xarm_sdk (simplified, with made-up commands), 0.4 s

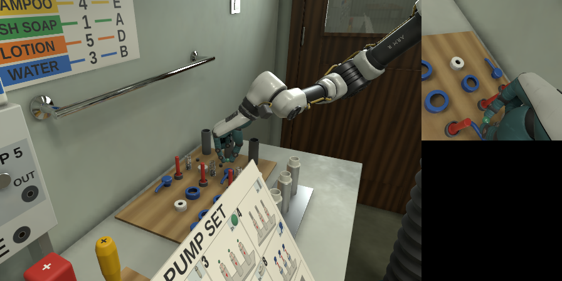R 430 -511 110, 1 -1 -100, 79 -61 1, 1, tips 15 34 124, 17 55 126, 6 45 63, -10 42 56, -22 42 51. Base. Camera 891 59 515, -53 -73 -43, -81 59 -3
arm.set_servo_cartesian([430.0, -511.1, 110.4, 179.4, 0.0, 52.3])
arm.set_gripper_position(10)
arm.move_thumb(15.3, 33.8, 123.8)
arm.move_index(17.0, 55.4, 125.6)
arm.move_middle(6.2, 44.6, 63.1)
arm.move_ring(-10.2, 41.7, 56.5)
arm.move_little(-21.9, 41.9, 50.9)
base.move(0.0, 0.0, 0.0)

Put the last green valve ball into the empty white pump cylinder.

arm.set_servo_cartesian([443.8, -414.8, 131.8, 180.0, 0.1, 52.7])
arm.set_gripper_position(0)
arm.move_thumb(17.0, 45.2, 120.1)
arm.move_index(18.0, 44.9, 121.8)
arm.move_middle(6.2, 44.8, 63.0)
arm.move_ring(-10.2, 43.7, 55.5)
arm.move_little(-21.6, 42.1, 50.6)
base.move(0.1, 0.0, 0.0)
